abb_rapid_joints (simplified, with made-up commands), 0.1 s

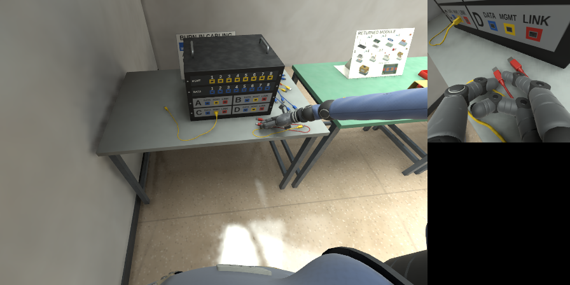R joints 89 60 -130 88 -3 20 -173, 859 -398 813, 44 62 -65, 59 -74 -32, 0, tips 0 -12 170, 15 14 178, -15 -25 119. Torso joints 752. Base. Head -7 49. Camera 133 -19 1564, 64 -8 -76, -13 -99 -1
MoveAbsJ [89.3,60.0,-129.7,88.0,-3.2,20.2,-172.9], v10, fine, tool0;
g_MoveTo 0.0;
Set_thumb [0.0,-12.0,170.3];
Set_index [15.2,14.3,177.5];
Set_middle [-15.2,-25.2,118.7];
Set_torso [751.7];
Set_base [0.0,0.0,0.0];
Set_head [-7.2,49.4];

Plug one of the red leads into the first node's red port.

MoveAbsJ [89.2,60.0,-129.7,87.9,-3.1,20.3,-172.8], v10, fine, tool0;
g_MoveTo 0.5;
Set_thumb [0.0,10.0,159.6];
Set_index [15.2,-0.7,171.2];
